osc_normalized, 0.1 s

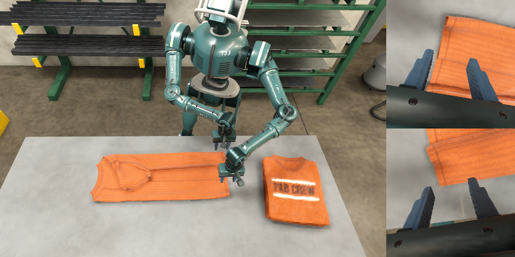R 393 167 911, 2 0 -100, 43 -90 0, 48. L 556 248 910, 0 -1 -100, 43 -90 1, 48. Base. Camera 1126 257 1974, -59 -20 -79, -36 93 3

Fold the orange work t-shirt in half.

[0.000, 0.000, 0.000, 0.000, 0.000, 0.000, 0.12, 0.000, 0.000, 0.000, 0.000, 0.000, 0.000, 0.13, -0.003, 0.043, -0.016]
